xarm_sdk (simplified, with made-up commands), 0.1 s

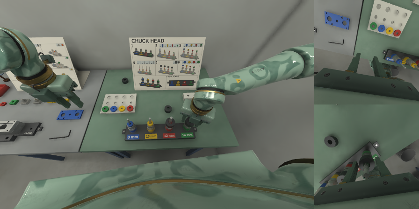R 295 -180 106, 0 0 -100, -51 -86 0, 51. L 372 275 216, 0 0 -100, -6 -100 0, 37. Base. Camera 122 -9 543, 54 -7 -84, -12 -99 0
right.set_servo_cartesian([294.9, -180.0, 105.6, -179.9, -0.2, -30.7])
right.set_gripper_position(397)
left.set_servo_cartesian([372.4, 275.0, 216.4, 179.8, 0.1, -3.6])
left.set_gripper_position(286)
base.move(0.0, 0.0, 0.0)

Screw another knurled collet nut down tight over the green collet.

right.set_servo_cartesian([295.5, -179.9, 105.6, -179.9, -0.2, -30.6])
right.set_gripper_position(242)
